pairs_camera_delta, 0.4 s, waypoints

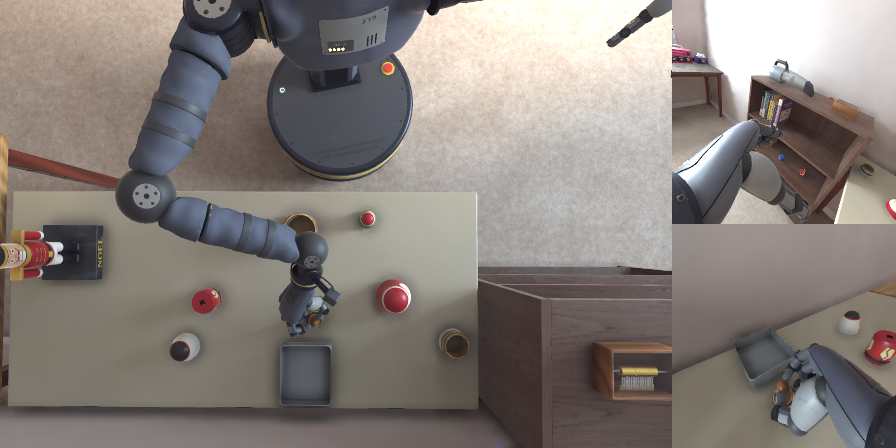R -49 224 1018, 39 51 77, -78 62 -1, 7, tips 18 30 107, 18 61 109, 6 43 69, -10 41 62, -21 40 55. L 524 -283 759, -35 73 59, -85 -51 13, 96, tips 15 12 123, 21 -106 124, 4 -106 125, -13 -107 122, -28 -104 102. Base. Camera 1088, -1 -3 -100

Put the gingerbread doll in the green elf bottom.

R: position x=+1 y=+0 z=+21 rotation rx=-0.1 ry=+0.1 rz=-0.1 grip=-7 thumb thumb_x=+0 thumb_y=+2 thumb_z=-1 index index_x=+1 index_y=-4 index_z=-2 middle middle_x=+0 middle_y=+0 middle_z=+0 ring ring_x=+0 ring_y=+0 ring_z=+0 little little_x=+0 little_y=+0 little_z=+0 | L: position x=+0 y=+0 z=+0 | base forward=+0 left=+0 turn_left=+0.0
